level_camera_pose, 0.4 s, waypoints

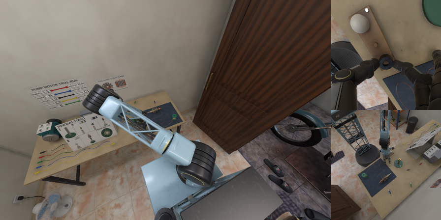R -220 1047 564, 0 100 0, 9 0 100, 26, tips 0 -25 175, 30 104 172, 0 24 178, -30 104 172. Base. Camera 1093, 0 78 62, 100 0 0
R445762391500600500509500600026t500500500i500500500m500500500r500500500 B500500500

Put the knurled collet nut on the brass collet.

R445751391500600500452500588011t500511497i500491504m500482494r500495502
